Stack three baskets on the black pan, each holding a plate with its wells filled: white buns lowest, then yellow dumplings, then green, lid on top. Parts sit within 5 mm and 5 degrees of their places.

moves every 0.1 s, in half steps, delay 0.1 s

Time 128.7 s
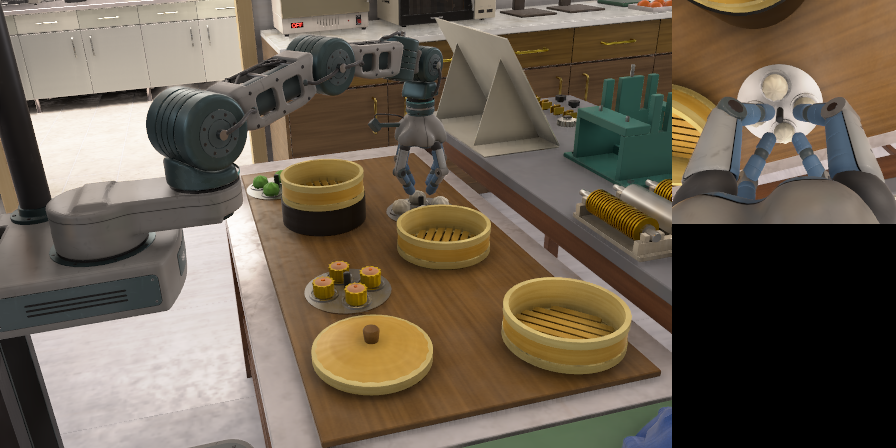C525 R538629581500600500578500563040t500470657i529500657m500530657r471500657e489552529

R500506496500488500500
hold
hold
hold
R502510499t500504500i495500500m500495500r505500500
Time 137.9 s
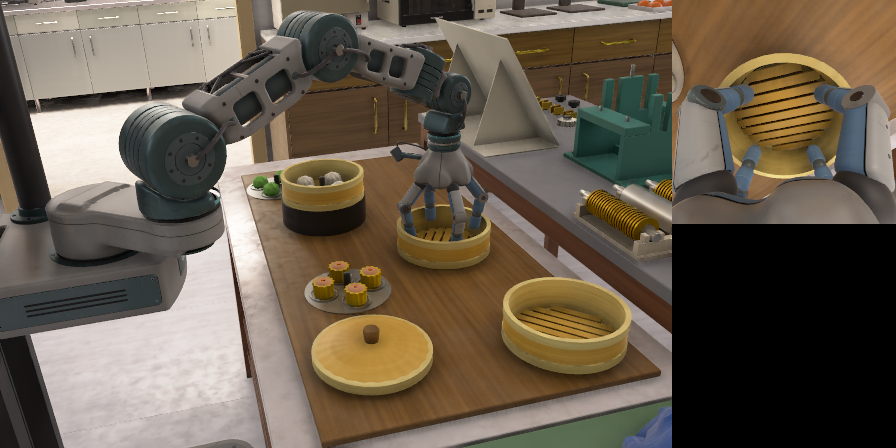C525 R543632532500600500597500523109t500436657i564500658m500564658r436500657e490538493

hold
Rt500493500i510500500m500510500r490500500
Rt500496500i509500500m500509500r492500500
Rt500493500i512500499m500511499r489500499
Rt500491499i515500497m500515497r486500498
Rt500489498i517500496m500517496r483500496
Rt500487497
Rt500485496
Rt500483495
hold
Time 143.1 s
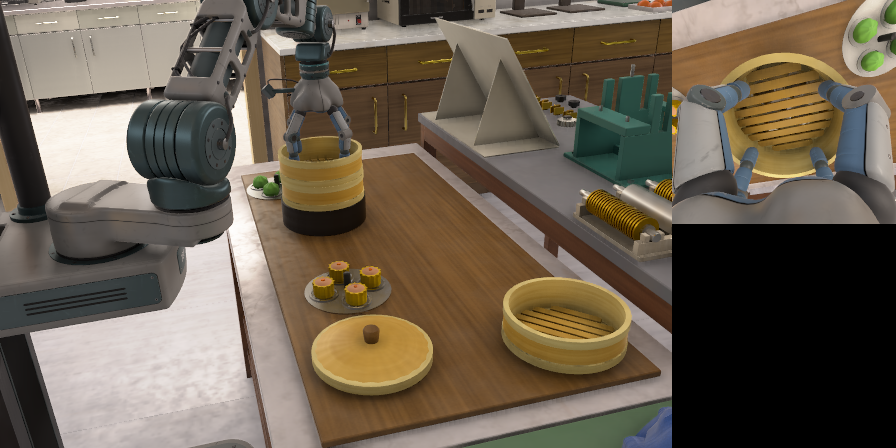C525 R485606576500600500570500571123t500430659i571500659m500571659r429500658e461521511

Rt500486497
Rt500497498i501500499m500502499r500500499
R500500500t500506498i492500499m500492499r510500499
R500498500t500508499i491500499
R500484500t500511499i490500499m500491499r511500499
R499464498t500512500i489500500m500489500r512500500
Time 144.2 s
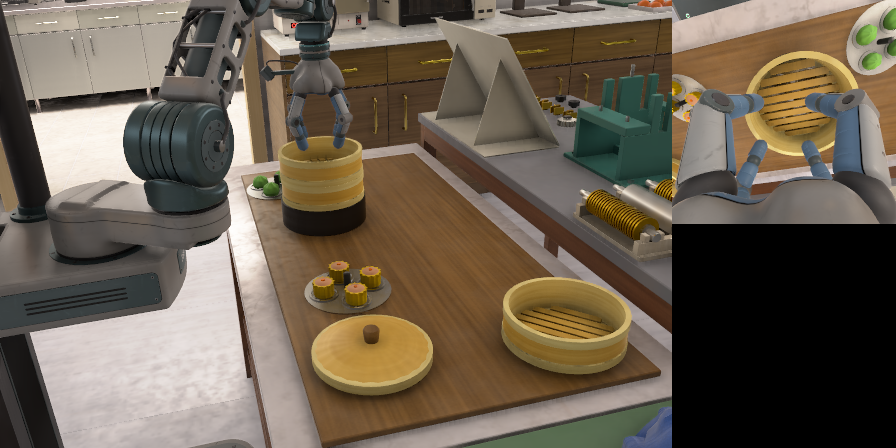C525 R486595567500600500567500574077t500453657i548500658m500550658r453500657e460516504

R515506391500488500500t500512500i488500500m500487500r512500500
R516514396498488501500t500512500i488500500m500487500r512500500
R514520397498488501500t500512500i488500500m500487500r512500500
R513536404498488501500t500511500i488500500m500487500r512500500
R514554409500490500500t500505500i494500500m500494500r505500500
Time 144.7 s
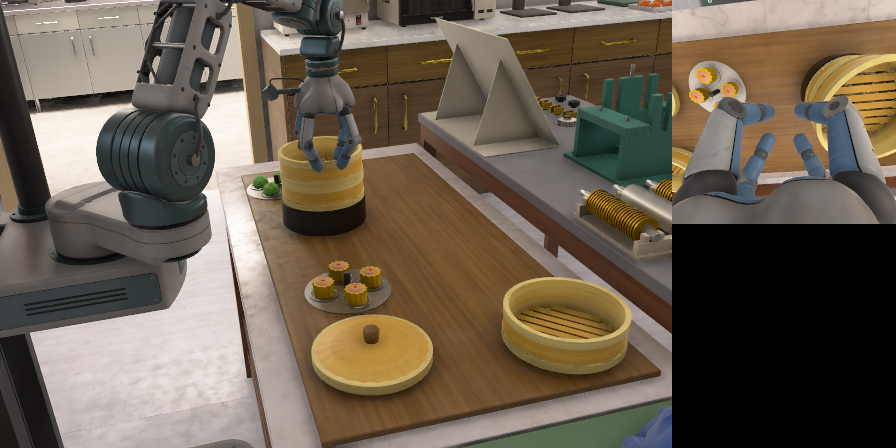C525 R490599540500600500559500581040t500472658i531500658m500531658r471500657e456508483

R512564414500490500500t500503500i494500500m500494500r505500500e495506459
R512564414500490500500t500503499i496500498m500495498r504500499e498510464
R512564414498490501500t500501500i498500500m500498500r501500500e499508466
R514564413500490500500i498500500m500498500r501500500
R512564414500490500500
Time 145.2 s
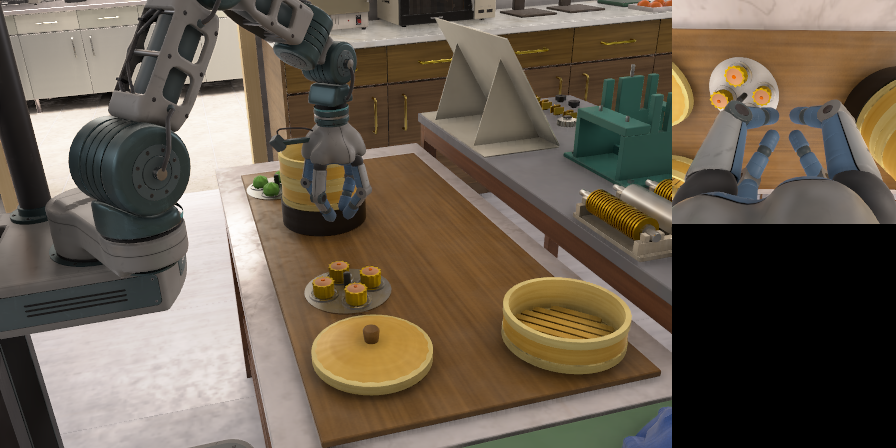C525 R494616516500600500551500586027t500477657i524500657m500524657r477500657e455509472

R511562415499490498500
R510556427499492498500
R509546444500494500500
R506526466
R502510487
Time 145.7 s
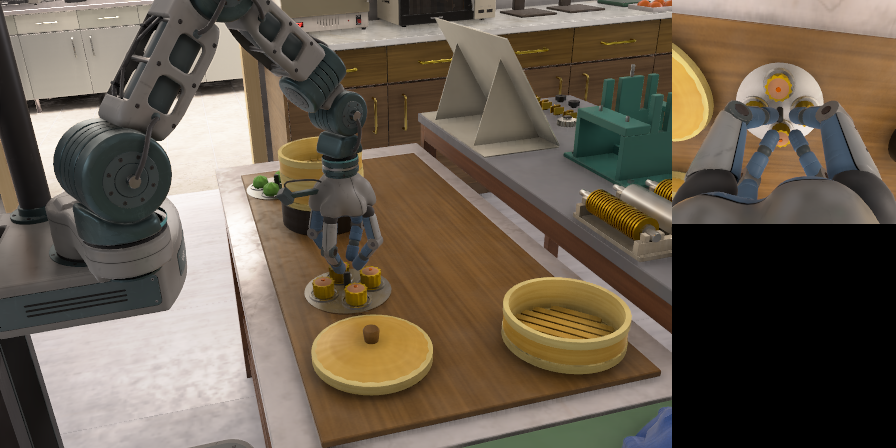C525 R496630499500600500544500590027t500477657i523500657m500523658r477500657e458512466

hold
hold
hold
R500510500
R500522500
R499528498497500499500
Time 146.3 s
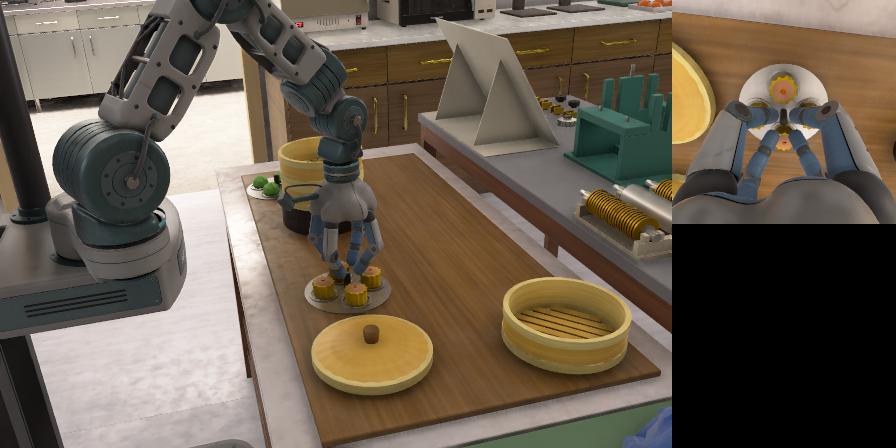C525 R496632497500600500544500590027t500477657i523500657m500523658r477500657e459513466

R499526498
hold
R500504500
hold
hold
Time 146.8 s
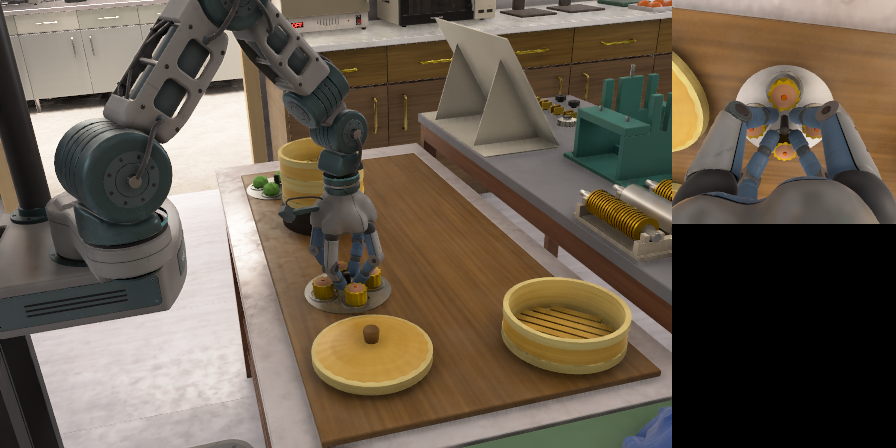C525 R496636497500600499544501590027t500477657i523500657m500523658r477500657e461515468

Rt500505500i495500500m500494500r504500500
hold
Rt500505500i495500500r504500500
Rt500505500i495500500m500494500r505500500
Rt500505500i495500500m500494500
Rt500505500i495500500m500494500r505500500
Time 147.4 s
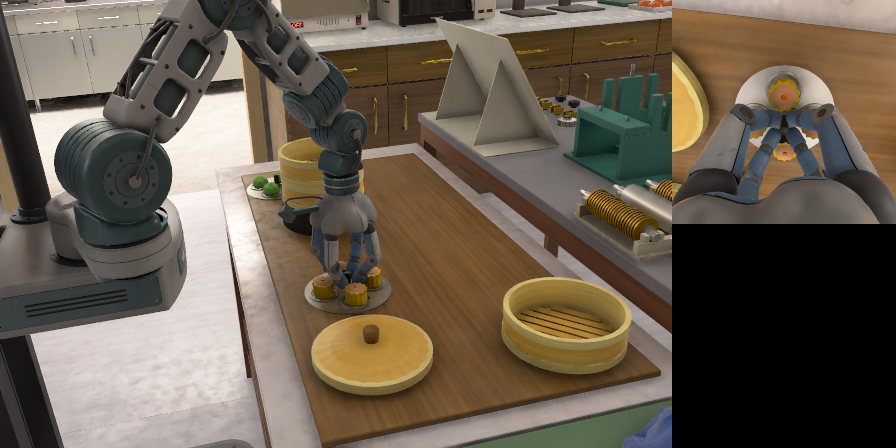C525 R496636497500600499544501590015t500483658i517500657m500517658r482500657e461515468

Rt500505500i495500500m500496499r505500500
Rt500500499i499500500m500499499r505500500
R500502500t500504498i496500498m500494497r503500498
Rt500507496i490500494m500487494r509500495
Rt500510495i486500492m500484492r512500493
Rt500508496i489500494m500487493r510500494
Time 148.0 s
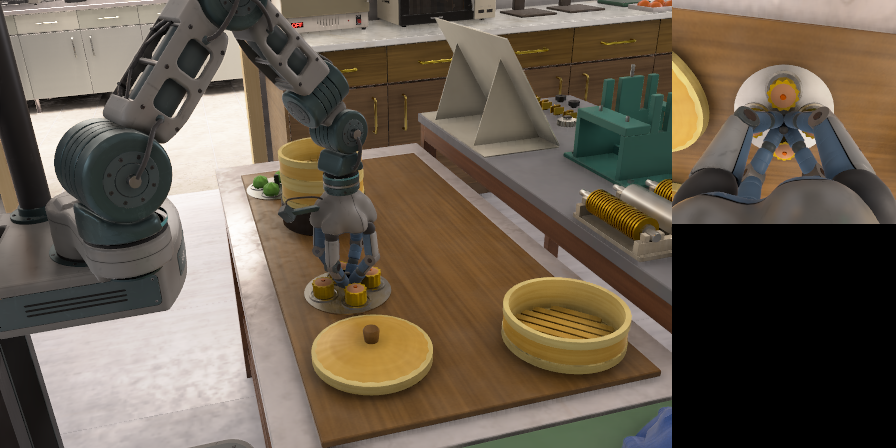C525 R496637497500600499544501590008t500486658i513500657m500513658r486500657e461515468

R500492500
R500480500
R498458513500502500500t500509496i488500494m500486493r511500494
R494436534500508500500
R493420555500516500500t500509495i487500493m500485492r512500494
R491414568500522500500t500510495i486500492m500483491r513500493
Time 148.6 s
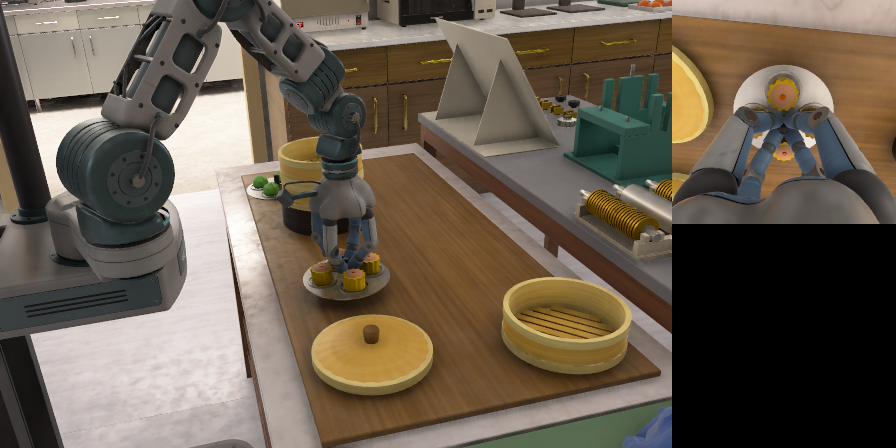C525 R496630499500600499545501589007t500487658i513500657m500513658r486500657e458511467

R490414573500524500500i485500492r514500493e477486509
R489414576500524500500
R488414574501524502500
R491414575501524502500
R490422578500524500500
